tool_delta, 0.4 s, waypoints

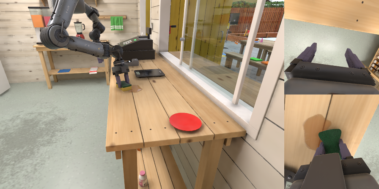R -119 390 969, 19 95 -25, -81 0 -59, 47. L -349 336 1379, 16 98 -12, 11 -14 -98, 94. Base. Camera 1312, 0 43 90, 100 1 0

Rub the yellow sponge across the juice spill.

R502422502501500500498 L501499500 B500500500
